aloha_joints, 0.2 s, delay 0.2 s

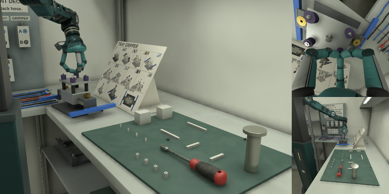R joints 28 57 22 -27 -109 -44, 503 -276 147, -1 -1 -100, 97 25 -1, 5, tips 0 -11 136, 9 5 136, -9 5 137. Torso joints 842. Base. Camera -734 -200 361, 92 -29 -26, -30 -95 0
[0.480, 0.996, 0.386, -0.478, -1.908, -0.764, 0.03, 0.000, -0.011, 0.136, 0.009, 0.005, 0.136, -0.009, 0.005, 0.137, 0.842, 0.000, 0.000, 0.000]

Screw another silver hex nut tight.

[0.463, 0.890, 0.612, -0.571, -1.932, -0.975, 0.05, 0.000, -0.012, 0.136, 0.010, 0.006, 0.136, -0.010, 0.005, 0.137, 0.842, 0.000, 0.000, 0.000]
